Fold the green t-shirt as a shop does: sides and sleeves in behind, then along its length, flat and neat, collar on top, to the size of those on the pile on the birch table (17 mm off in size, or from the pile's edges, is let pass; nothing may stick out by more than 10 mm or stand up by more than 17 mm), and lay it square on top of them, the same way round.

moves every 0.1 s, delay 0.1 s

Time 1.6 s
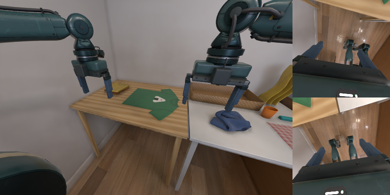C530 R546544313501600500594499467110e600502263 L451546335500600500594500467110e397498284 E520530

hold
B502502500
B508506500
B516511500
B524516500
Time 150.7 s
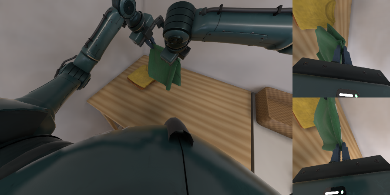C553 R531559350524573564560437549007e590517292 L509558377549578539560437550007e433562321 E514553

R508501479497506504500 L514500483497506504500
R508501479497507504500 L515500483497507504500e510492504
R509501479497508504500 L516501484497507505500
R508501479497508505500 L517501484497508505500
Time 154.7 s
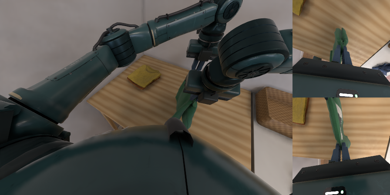C553 R543570303511594533596498473007e612519277 L553569337502600499596498474007e481534319 E514553

R499503499501503501500 L502503499500503501500
L501501499500502501500
R500500500
hold
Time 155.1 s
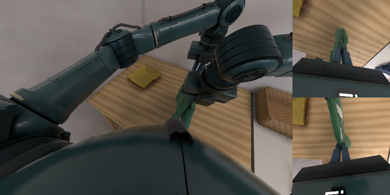C553 R542571303511594533595500469007e612520277 L553571336500600500595500470007e482534319 E514553

hold
hold
hold
L500501500
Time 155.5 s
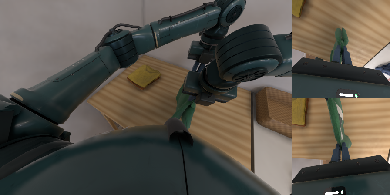C553 R542571303510594533595500470007e612520277 L553570336500600500595500470007e482534319 E514553

hold
hold
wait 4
R500502500 L499501500
R500503500 L499503500
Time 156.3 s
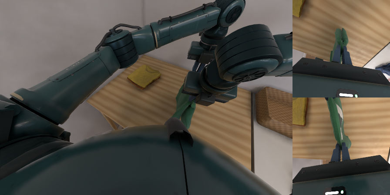C553 R542571303510594533595500470007e612520277 L553571336500600500595500470007e482534319 E514553

R500504500 L500505501
R500505500 L500505501
R499506500 L499505500
R498506500 L499506500
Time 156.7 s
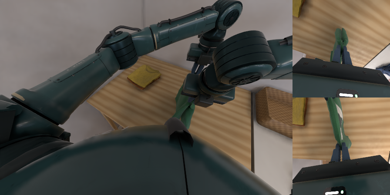C553 R542573303511594533595500470007e612521278 L553573336500600500595500470007e482535319 E514553

R498506501 L499507500
R499507501 L498507500
R498507501 L498506501
R497506501 L498506501
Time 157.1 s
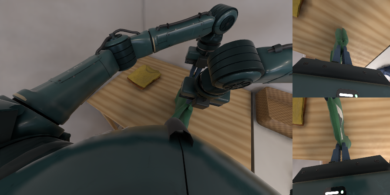C553 R541576303511594533595500470007e611523279 L552576336500600500595500470007e481537319 E514553

R497506501 L497506501
R496506501 L495506501
R494505502 L494506502
R493504503 L493505503
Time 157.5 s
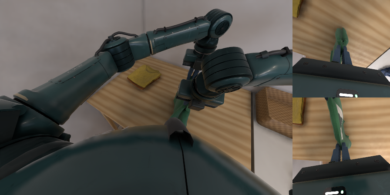C553 R540579304510594533595500470007e610524280 L551578337500600500595500470007e479539320 E514553

R493504503 L492504502500501500500
R492504502 L492504502e489499504
R492504502 L492503503e491498504
R493503503 L493502503e493503502
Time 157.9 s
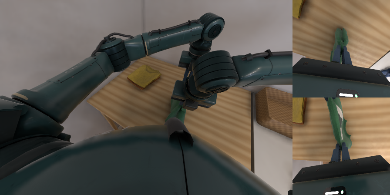C553 R536581305510594533595500470007e607525283 L547580338500600500595500469007e476540321 E514553

R494502503 L494502502e494502502
R495501502 L495502501e495501502
R497501500 L497501501
hold
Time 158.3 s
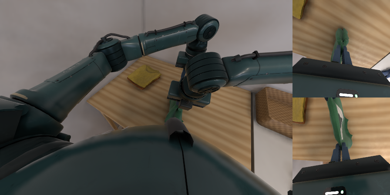C553 R534582306510594533595500470007e604525285 L545581339500600500595500470007e473541322 E514553

hold
hold
hold
hold
